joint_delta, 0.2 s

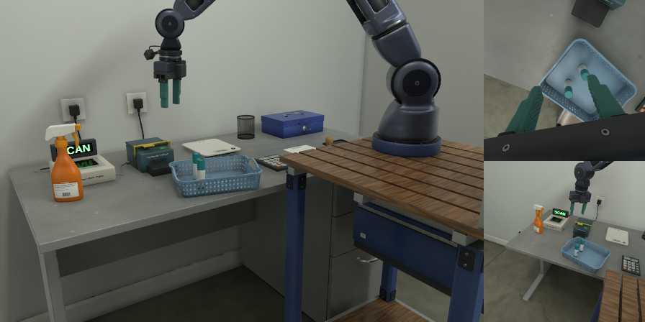R joints -47 29 14 102 -11 47 29, 531 521 267, 5 4 -100, 60 -80 0, 60. Camera -647 1028 464, 80 -52 -29, -54 -84 -1

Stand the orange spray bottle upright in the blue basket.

R484552514411476525450500
